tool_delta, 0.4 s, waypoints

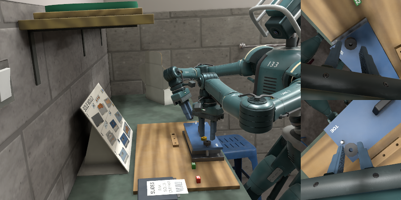R 162 433 1292, 37 91 -20, -48 0 -88, 27. L 195 431 1045, -1 100 0, -68 -1 73, 38. Base. Camera 547, -1 26 97, 100 5 0

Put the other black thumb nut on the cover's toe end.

R515480513510501479492 L500500500500500500500 B500500500
